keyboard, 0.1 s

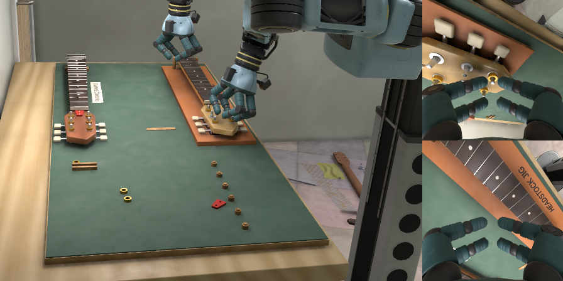R -63 471 1614, 0 100 0, 84 0 -54, 13, tips 19 -15 109, 19 15 109, -19 14 109, -19 -14 109. L 67 515 1302, -30 93 -21, 58 0 -82, 13, tips 19 14 109, 19 -15 109, -19 -14 109, -19 14 109. Base. Camera 574, 3 40 92, 100 -7 0

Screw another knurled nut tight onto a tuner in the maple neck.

R> x1 L> d4 s2 q12
